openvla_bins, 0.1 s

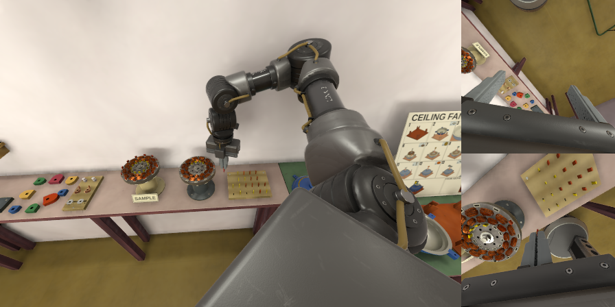R -25 44 679, 0 73 68, 96 18 -20, 2. L -554 69 214, 0 73 68, -69 49 -53, 110. Base. Head -46 43. Camera 695, 0 -73 -68

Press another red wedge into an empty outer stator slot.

119 131 132 128 134 134 0 128 128 128 128 128 128 255 128 128 128 128 128
